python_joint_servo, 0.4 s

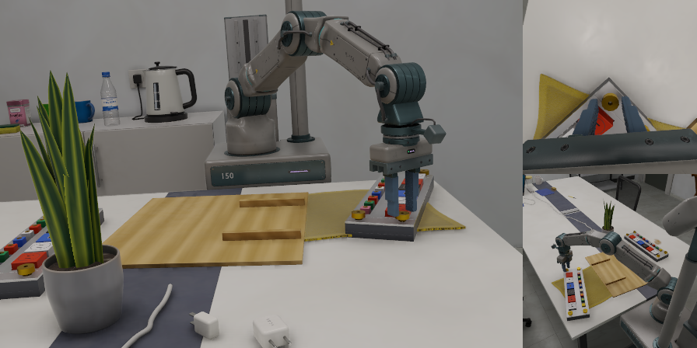R joints -27 60 -3 53 3 66 -7, 676 301 60, 0 0 -100, 52 -85 0, 34. Torso joints 430. Base. Camera 1643 87 355, -97 -4 -22, -3 100 -7
arm.servo_j([-0.473, 1.048, -0.046, 0.931, 0.047, 1.160, -0.119])
arm.gripper.move(0.034)
torso.move(0.430)
base.move(0.000, 0.000, 0.000)

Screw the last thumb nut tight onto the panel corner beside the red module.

arm.servo_j([-0.396, 1.055, 0.138, 0.922, -0.132, 1.171, -0.958])
